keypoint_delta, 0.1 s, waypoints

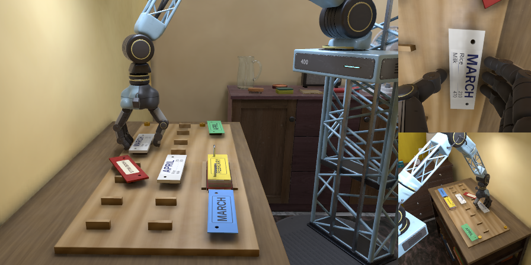R -178 322 1003, -1 100 1, -100 -1 0, 66, tips 0 -45 176, 30 43 178, 0 43 178, -30 44 178. Base. Camera 367, 0 28 96, 100 0 0

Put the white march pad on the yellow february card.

R500502500505500499496500502t500500500i500500500m500500500r500501500 B500500500
